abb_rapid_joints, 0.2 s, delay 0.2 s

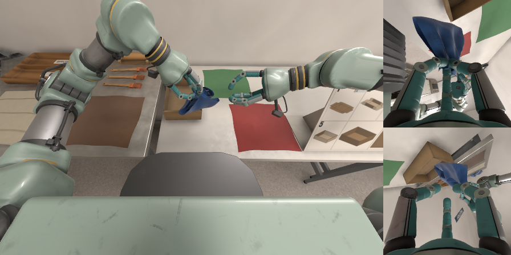R joints 111 70 -110 129 129 -37 -52, 423 -143 1011, 25 80 -54, -37 59 72, 28, tips 0 -23 145, 18 11 145, -20 11 145. L joints 78 26 -53 119 -123 107 63, 422 -15 1019, 6 -57 -82, 99 13 -2, 3, tips 0 10 146, 9 -2 145, -7 -5 147. Torso joints 289. Base. Head 0 57. Camera 95 -1 1311, 54 0 -84, 0 -100 0
T_ROB_R: MoveAbsJ [110.9,69.9,-109.6,129.0,129.3,-36.6,-51.8], vmax, fine, tool0;
T_ROB_R: g_MoveTo 28.4;
T_ROB_R: Set_thumb [0.0,-22.9,145.1];
T_ROB_R: Set_index [18.3,10.6,144.7];
T_ROB_R: Set_middle [-19.5,11.2,144.5];
T_ROB_L: MoveAbsJ [77.9,25.7,-52.9,118.5,-122.7,106.8,63.4], vmax, fine, tool0;
T_ROB_L: g_MoveTo 2.5;
T_ROB_L: Set_thumb [0.0,10.2,146.4];
T_ROB_L: Set_index [9.0,-2.2,145.0];
T_ROB_L: Set_middle [-6.6,-5.0,147.2];
Set_torso [289.4];
Set_base [0.0,0.0,0.0];
Set_head [-0.1,56.9];

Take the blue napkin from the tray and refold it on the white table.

T_ROB_R: MoveAbsJ [110.0,65.2,-113.8,130.2,119.2,-28.9,-41.1], vmax, fine, tool0;
T_ROB_R: g_MoveTo 37.6;
T_ROB_R: Set_thumb [0.0,-26.8,146.9];
T_ROB_R: Set_index [23.3,13.8,146.3];
T_ROB_R: Set_middle [-23.5,13.4,147.0];
T_ROB_L: g_MoveTo 0.0;
T_ROB_L: Set_thumb [0.0,-1.7,140.1];
T_ROB_L: Set_index [-6.1,3.6,136.5];
T_ROB_L: Set_middle [10.5,6.2,135.4];
Set_base [-0.1,0.0,0.0];
